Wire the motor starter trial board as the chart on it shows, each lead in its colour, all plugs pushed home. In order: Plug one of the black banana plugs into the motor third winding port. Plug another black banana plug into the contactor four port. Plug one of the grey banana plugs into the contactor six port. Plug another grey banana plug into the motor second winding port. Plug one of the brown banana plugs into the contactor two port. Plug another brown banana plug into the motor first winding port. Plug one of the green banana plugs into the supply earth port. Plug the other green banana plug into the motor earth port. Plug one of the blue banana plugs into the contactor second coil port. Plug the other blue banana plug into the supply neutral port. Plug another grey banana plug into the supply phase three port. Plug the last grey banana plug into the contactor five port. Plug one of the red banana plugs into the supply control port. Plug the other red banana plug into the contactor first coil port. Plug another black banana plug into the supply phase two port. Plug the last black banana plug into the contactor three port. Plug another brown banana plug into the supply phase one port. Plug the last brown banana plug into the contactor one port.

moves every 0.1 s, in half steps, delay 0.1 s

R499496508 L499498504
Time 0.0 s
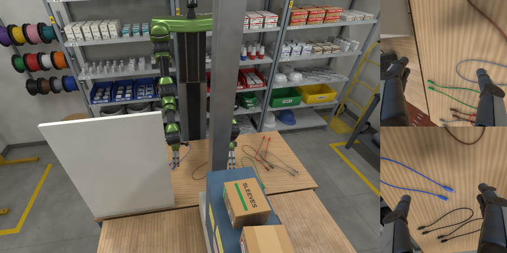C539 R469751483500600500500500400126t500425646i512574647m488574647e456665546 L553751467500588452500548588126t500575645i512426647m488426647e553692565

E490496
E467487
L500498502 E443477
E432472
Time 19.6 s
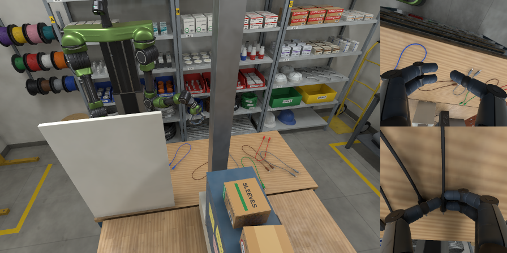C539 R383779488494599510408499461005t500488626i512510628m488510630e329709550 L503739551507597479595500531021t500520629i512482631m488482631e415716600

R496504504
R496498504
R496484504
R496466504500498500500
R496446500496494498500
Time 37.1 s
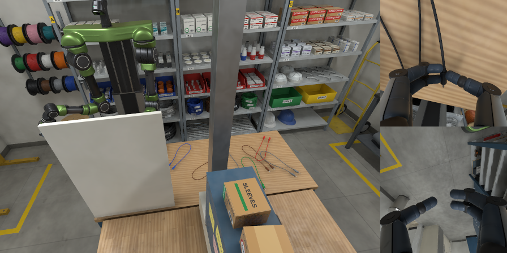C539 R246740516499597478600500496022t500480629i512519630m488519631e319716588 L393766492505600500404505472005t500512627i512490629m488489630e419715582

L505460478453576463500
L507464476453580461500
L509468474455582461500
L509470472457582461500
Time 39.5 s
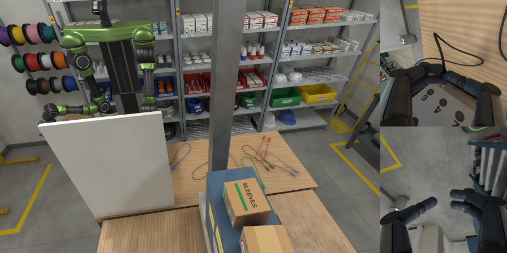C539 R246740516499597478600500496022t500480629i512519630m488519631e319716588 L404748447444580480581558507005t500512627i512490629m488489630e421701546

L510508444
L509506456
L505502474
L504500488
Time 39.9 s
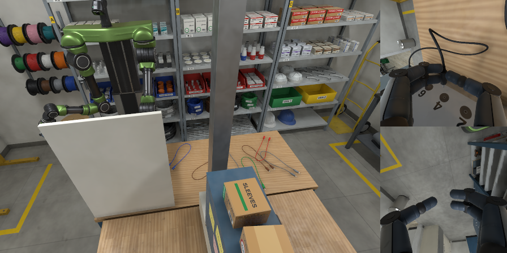C539 R246740516499597478600500496022t500480629i512519630m488519631e319716588 L406749439445581483582557504005t500512627i512490629m488489630e422693534

hold
hold
hold
hold
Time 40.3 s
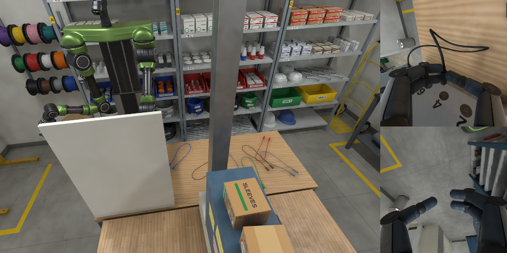C539 R246740516499597478600500496022t500480629i512519630m488519631e319716588 L406749437445582482582557504005t500512627i512490629m488489630e422691533

hold
L504500490
L505502480498500500500
L507500472
L507500472
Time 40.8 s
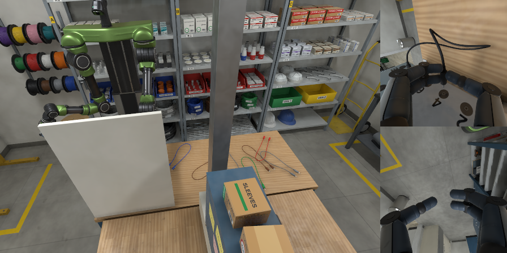C539 R246740516499597478600500496022t500480629i512519630m488519631e319716588 L406750435445581482582557504005t500512627i512490629m488489630e422690531

L505498476
L505498480
L504496484
L504496486
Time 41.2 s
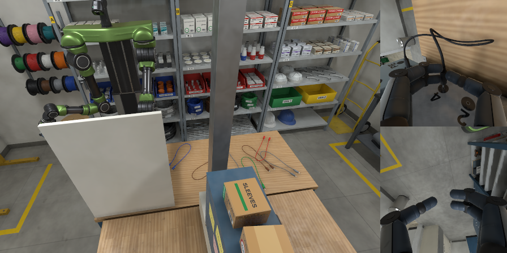C539 R246740516499597478600500496022t500480629i512519630m488519631e319716588 L407750430445581482582557504005t500512627i512490629m488489630e422685526

hold
hold
hold
hold
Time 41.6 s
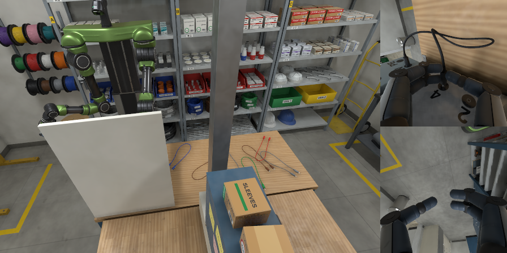C539 R246740517499597478600500496022t500480629i512519630m488519631e319716588 L407750429445581482582557504005t500512627i512490629m488489630e422682524

L502496492t500487491i500510494m500512493
L504496486i500511494m500513493
L503496482t500487491
L503496482
L503494480
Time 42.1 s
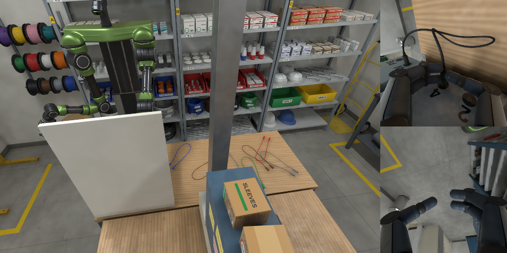C539 R246740516499597478600500496022t500480629i512519630m488519631e319716588 L408750428445581482582557504004t500511626i512490629m488489630e423680522

L505494478
L503496482
hold
L502496492
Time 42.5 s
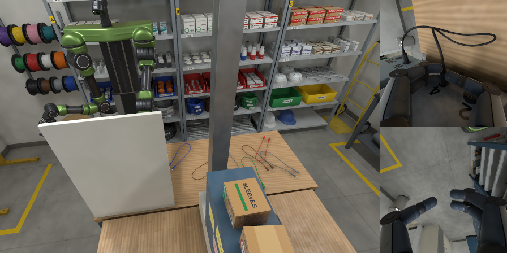C539 R246740517499597478600500496022t500480629i512519630m488519631e319716588 L408750426445582482582557504004t500511626i512490629m488489630e423676519

L502496498
hold
hold
hold
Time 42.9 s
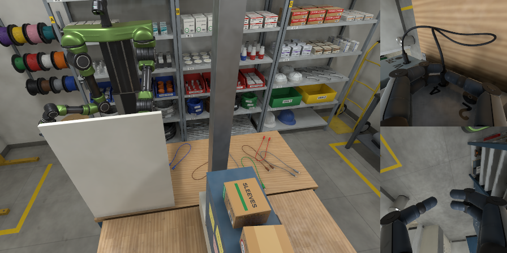C539 R246740516499597478600500496022t500480629i512519630m488519631e319716588 L408750426445581482582556504004t500511626i512490629m488489630e423678521

hold
R516500494492504494500 L500496498
R534504483482510487500 Lt500492496i500507496m500509495
R561510466469522471500 L500496500t500502500i500498499m500499498
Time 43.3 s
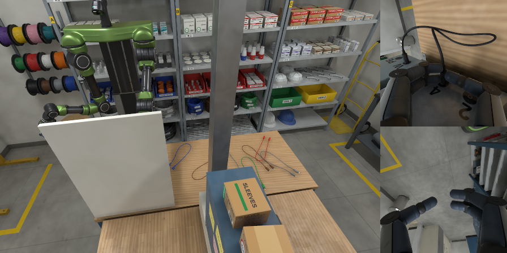C539 R247740516500597477600499496022t500480629i512519630m488519631e319716588 L408750426445581482582556504004t500511626i512490629m488489630e423678521

R587514453459532459500 L500496502t500508503i500492501m500493500
R606516443452540447500 Lt500509503i500491501m500492500
R616518437454546441500 L500498508t500508504i500492502m500493501
R620518434460552437500 L500496516t500504502i500497501m500497501
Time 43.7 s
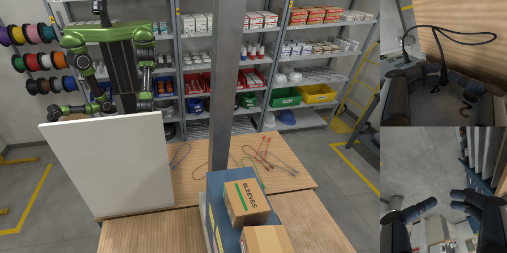C539 R259742508513589456596477482022t500480629i512519630m488519631e322715593 L408749426445581481582556504016t500517628i512484630m488484630e423679521

R622518434468554435500 L501494526t500501500m500499500
R622518434478556437500 L499492540t500499499
R620518434488556438500 L498492554
R616516435496556442500 L496490568
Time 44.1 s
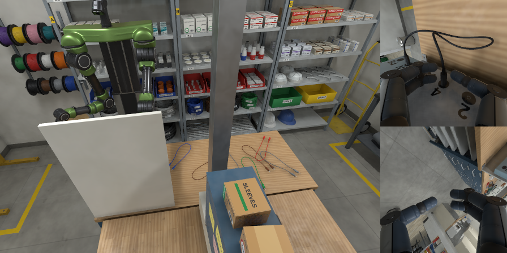C539 R280745496524570433572441464022t500480629i512519630m488519631e323714599 L408749429445581481583556504022t500520630i512481631m488481631e422684525

R612516435504554446500 L498486578
R610514437511554452500 L505484590
R612514439517554455500 L515482598498500500500
R614512447519552461500 L535484603496498496500
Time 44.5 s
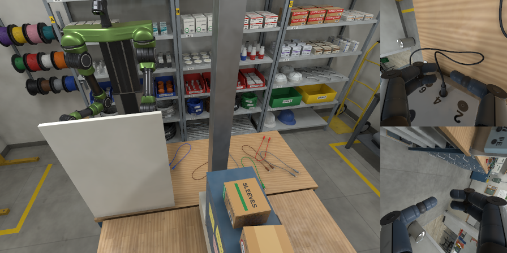C539 R299748484522563426536424446022t500480629i512519630m488519631e317714598 L408747441445582481583556504021t500520629i512481631m488481631e422696538

R619510460521550465500 L557488606494496494500
R628508484517548469500 L577490610494496490500
R634506506513544472500 L591492611492494488500
R641502526509542474500 L597492611492492486500
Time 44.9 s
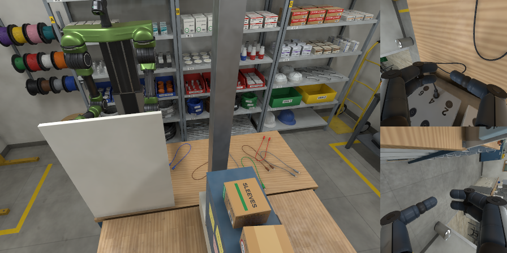C539 R318750476512567427501427432022t500480629i512519630m488519631e312716590 L416745458449583477584554504021t500520629i512481631m488481631e424707555

R643500538507540474500 L599494611492492484500
R643500544509540474500 L599494611494492484500
R643500546511540474500 L597494609495492482500
R645500544515540474500 L597494609497492482500
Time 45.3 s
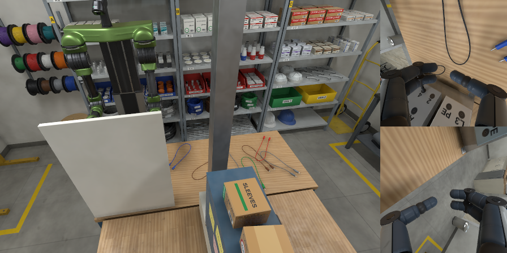C539 R341751481504570429474432432022t500480629i512519630m488519631e309716590 L433744477457585471588546505021t500520629i512481631m488481631e426713573

R645500544517540475500 L597496607497490482500
R645502544519538475500 L599496609499490480500
R645500544521538475500 L599494609499490480500
R645500544525538475500 L597494609501490480500
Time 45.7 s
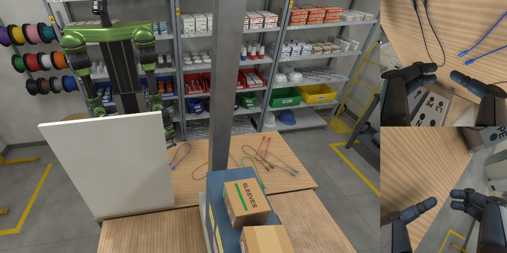C539 R365751488497576435449443436022t500480629i512519630m488519631e310716583 L450743495467589467592537509021t500520629i512481631m488481631e424716588

R645498544527540477500 L597494609503490480500
R643498542531540479500 L597494609505490480500
R643498542533538479500 L597494609505490478500
R643498542535538481500 L597494609507488478500
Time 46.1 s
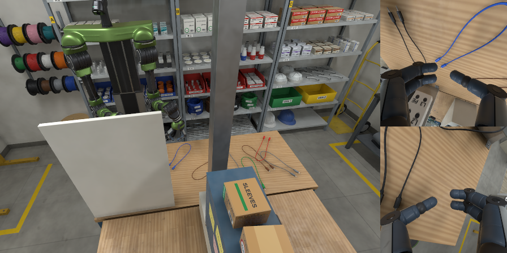C539 R386752495494584446431457442022t500480629i512519630m488519631e320715573 L465742511478591466595528514021t500520629i512481631m488481631e420716598

R643498542538538483500 L597494607509488478500
R643498542540538485500 L597494607511488480500
R641498540542536485500 L597494607511488480500
R639498540542536487500 L595494605511488482500
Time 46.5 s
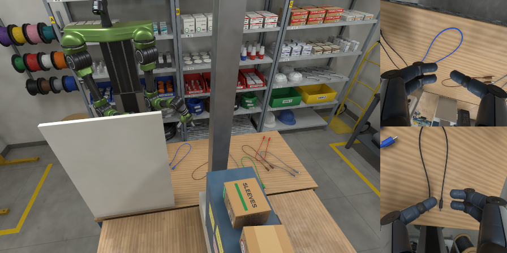C539 R411752502492594466415476453022t500480629i512519630m488519631e335712563 L482741529491595469597516521021t500520629i512481631m488481631e415716603

R635498538544534491500 L589494597513488482500
R627498536542532493500 L570494578512490486500
R615498531540530495500 L552496556510492490500
R591498525532524495500 L529496533
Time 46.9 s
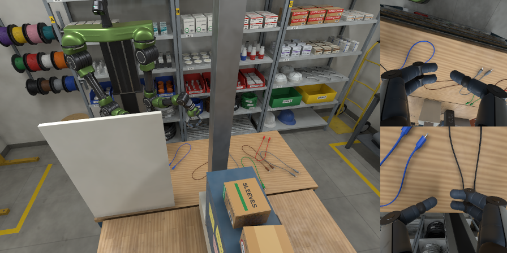C539 R437753510494600495405492470022t500480629i512519630m488519631e352703555 L500741547503597476596504529021t500520629i512481631m488481631e414716601

R565498518524518495500
R534498511
R514498506506504498500 L498498502500500498500
hold
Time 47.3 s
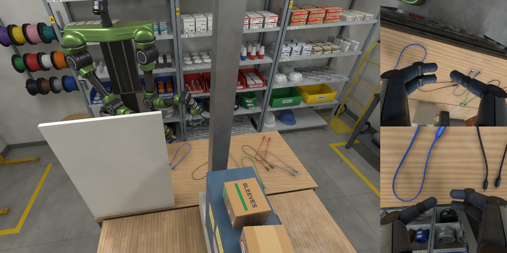C539 R450753513496599511402498481022t500480629i512519630m488519631e361696550 L504741551506597478595501531021t500520629i512481631m488481631e414716601

hold
hold
hold
L498498502
hold
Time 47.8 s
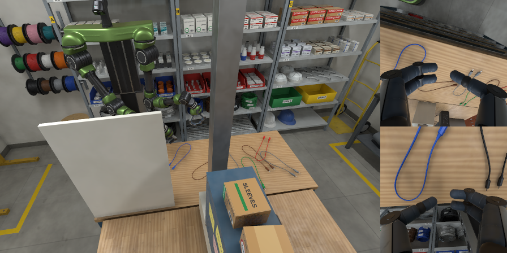C539 R451753513496599512402498481022t500480629i512519630m488519631e362695549 L504741551507597478595500530021t500520629i512481631m488481631e414716601

R496498502 L496496502
hold
R496498502
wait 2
B500502500
B500507500
B500515500
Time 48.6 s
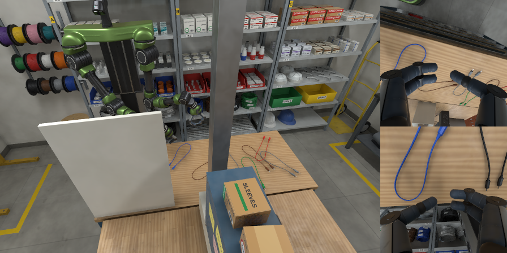C539 R450753513496599512402498481022t500480629i512519630m488519631e362695550 L504740551507597478595500530021t500520629i512481631m488481631e414716601

B500523500
R504500502 B501530500
B501537499
L502502502 B500543499
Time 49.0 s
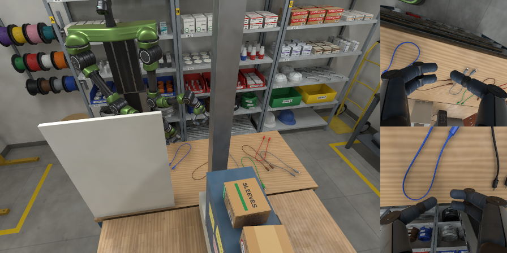C539 R459752515496599512402499481022t500480629i512519630m488519631e371695551 L512740552507597478595500531021t500520629i512481631m488481631e423716602

B500548499
B501552500
B501556500
B501558499
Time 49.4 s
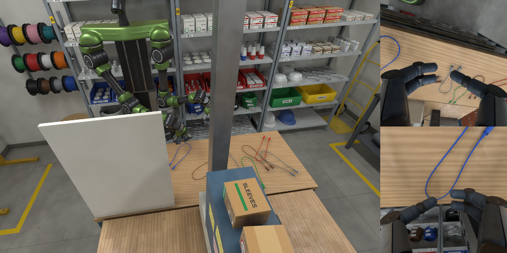C539 R479753517496599512402498481022t500480629i512519630m488519631e391695553 L533740555507597478595500530021t500520629i512481631m488481631e443716604

B501560499
B500561500
B500560500
B501558499
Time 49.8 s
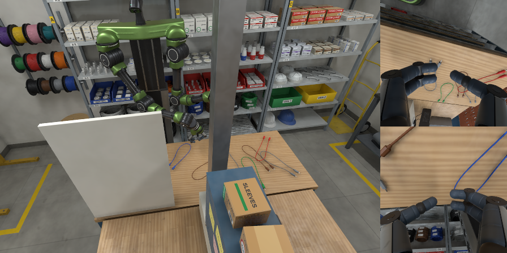C539 R505753520496599512402498481022t500480629i512519630m488519631e417695556 L558741558507597478595500530021t500520629i512481631m488481631e469716608

B501555499
B500552499
B500547500
B501541500
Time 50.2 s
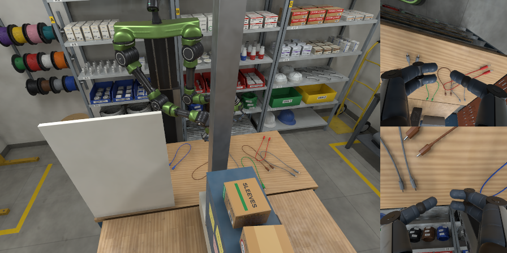C539 R529753523496599512402498482022t500480629i512519630m488519631e440696560 L582741560506597478595501530021t500520629i512481631m488481631e493716611

B501535500
B500529499
B500522499
B500514500
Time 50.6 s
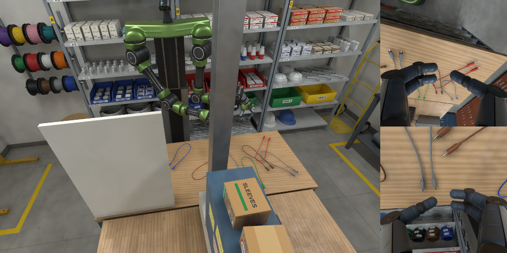C539 R545753525496599512402498482022t500480629i512519630m488519631e456696562 L598741562506597478595501530021t500520629i512481631m488481631e508716613

hold
hold
hold
hold
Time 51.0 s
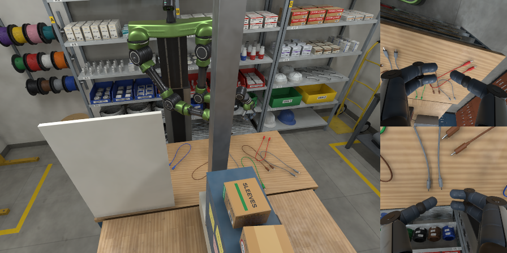C539 R548753525496599512402498482022t500480629i512519630m488519631e459696562 L602741563506597478595501530021t500520629i512481631m488481631e512716613

hold
hold
R506516506
R508530510 L496498502
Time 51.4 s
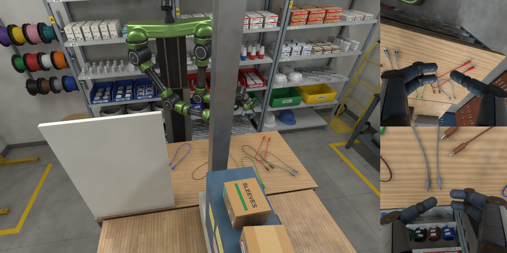C539 R548753525496599512402498482022t500480629i512519630m488519631e460695562 L601740563506597478595500530021t500520629i512481631m488481631e512716613

R510542512500502500500
R512542512
R510532510
hold
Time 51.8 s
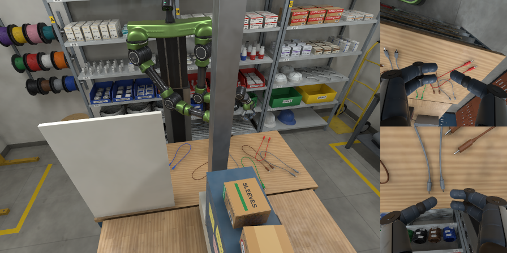C539 R550759526496599512402498482022t500480629i512519630m488519631e461694562 L601740563507597478595500530021t500520629i512481631m488481631e512716613

hold
hold
hold
hold
hold
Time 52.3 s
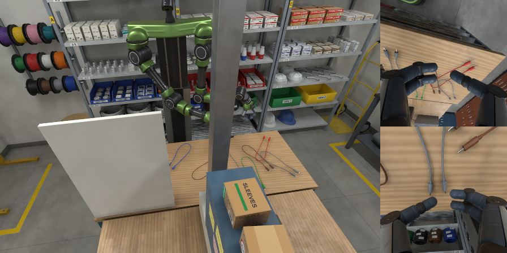C539 R551761527496599512402498483022t500480629i512519630m488519631e462693562 L601740563506597478595500530021t500520629i512481631m488481631e512716613

R496514500
R494530500
R492552500498498498500
R492564500498496498500
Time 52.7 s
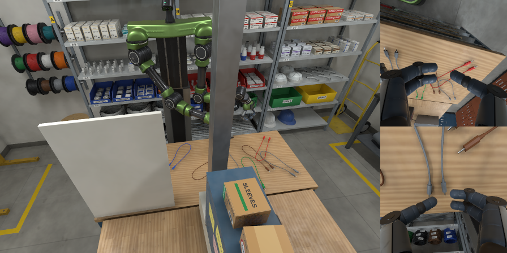C539 R550764527496599512402498482022t500480629i512519630m488519631e462693562 L601740563506597478595500530021t500520629i512481631m488481631e512716613

R492564500
R494556500
R496544500
R498532502
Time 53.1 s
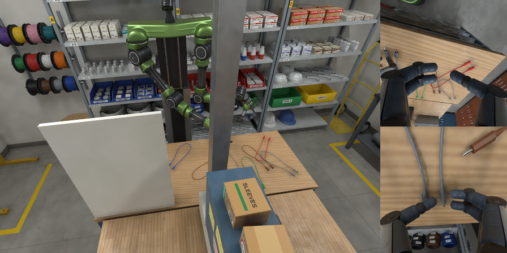C539 R550775527496599512402498481022t500480629i512519630m488519631e464691560 L601740563507597478595500530021t500520629i512481631m488481631e512716613

R498522502
R498514502
hold
Ri500499500
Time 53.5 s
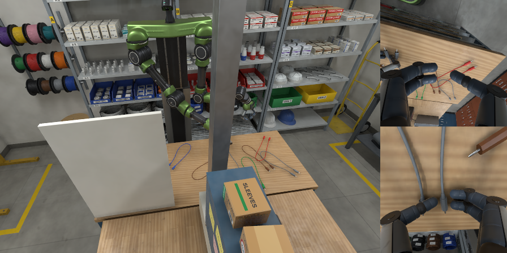C539 R550778527497599511402499481020t500481628i512519630m488519631e467688559 L601740563507597478595500530021t500520629i512481631m488481631e512716613

Rt500499502i500499501
Rt500498502
hold
hold
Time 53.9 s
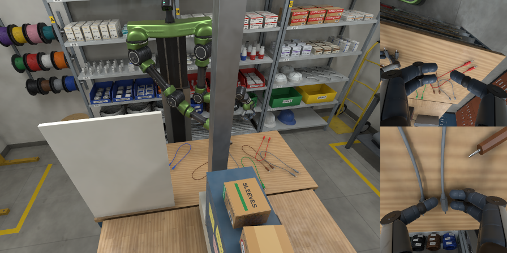C539 R550778527497599511402499481020t500482628i512518630m488519631e467688558 L601740563507597478595500530021t500520629i512481631m488481631e512716613

Rt500497503
R494508502t500503502i500496501m500495500
R494510502t500503501
Rt500504501i500495500m500495500
Rt500504501i500495500m500495500
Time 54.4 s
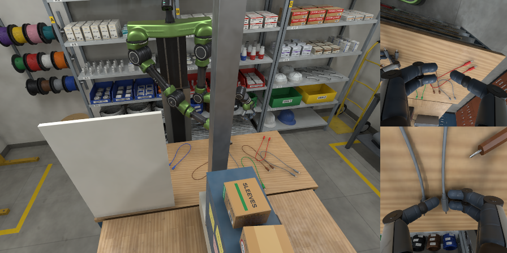C539 R551778526497599511402499481015t500484629i512516630m488516631e467688558 L601740563507597478595500530021t500520629i512481631m488481631e512716613

Rm500495500
Rt500503501i500496501m500495500
Rt500499501i500501500m500499499
Rt500504499i500497499m500496498
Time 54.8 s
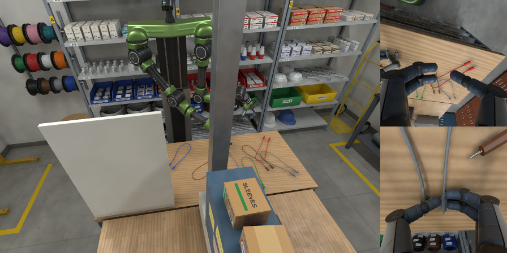C539 R551778526497599511402499481007t500487628i512511630m488512631e468687558 L601740563506597478595500530021t500520629i512481631m488481631e512716613

Rt500508496i500494497m500493496
R490510504t500511494i500491496m500490495
hold
hold
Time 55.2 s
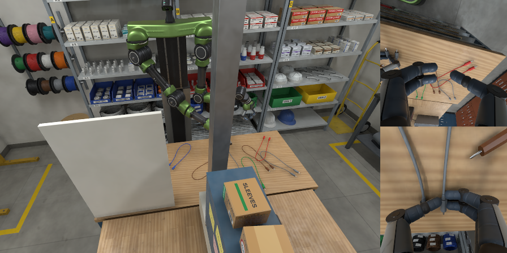C539 R550778526497599511402499481005t500488627i512510629m488511630e468687558 L601740563506597478595500530021t500520629i512481631m488481631e512716613

R492498504i500493497
R492492504t500506497i500496498m500495497
R492490504t500499500i500502500m500501499
Rt500494502i500506501m500506500
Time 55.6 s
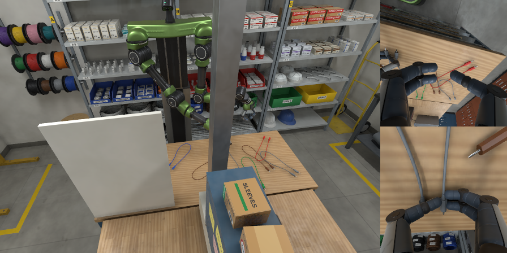C539 R550778526496599511402498481005t500488627i512510629m488511631e467688559 L601741563506597478595500530021t500520629i512481631m488481631e512716613

R496492504t500493502i500507501m500506500
R496496506t500494502m500505500
R496504506t500498501m500502500
R498512504i500501500
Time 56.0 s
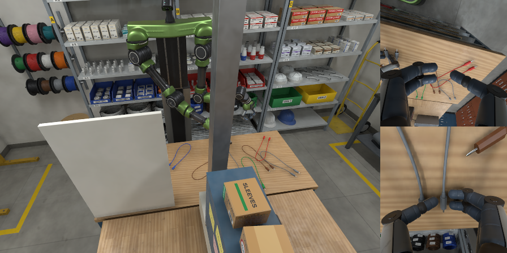C539 R550777527496599511402498481017t500482629i512517630m488517630e466690559 L601740563506597478595500530021t500520629i512481631m488481631e512716613

R498512504
Ri500499500
R494508502
Rt500498502
hold
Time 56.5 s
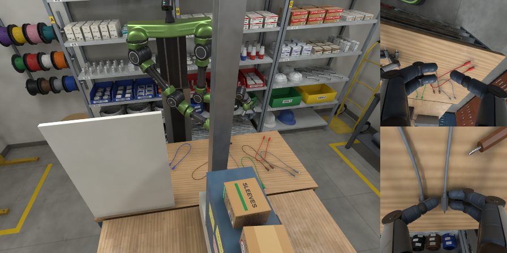C539 R550778527497599511402499481016t500483628i512517630m488517630e467689559 L601740563507597478595500530021t500520629i512481631m488481631e512716613

Ri500500501
Rt500503502i500496501m500495500
R494510502
Rt500503501i500496500m500495500
Rt500504501i500495500m500495500
R490512502m500498500
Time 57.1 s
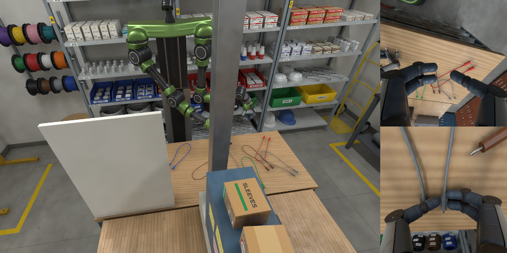C539 R550778527497599511402499481010t500486628i512514630m488513630e467688559 L601740563506597478595500530021t500520629i512481631m488481631e512716613

Rt500499501i500501501m500499500
Rt500504498i500497499m500496498
Rt500508495i500493497m500492496
Rt500511494i500491496m500490495
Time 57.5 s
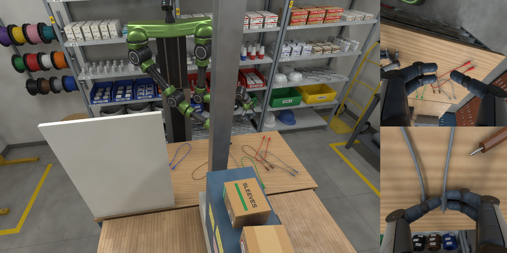C539 R551778527497599511402499481007t500487628i512511630m488512631e467688559 L601740563507597478595500530021t500520629i512481631m488481631e512716613

hold
hold
hold
R492504502
R492498502
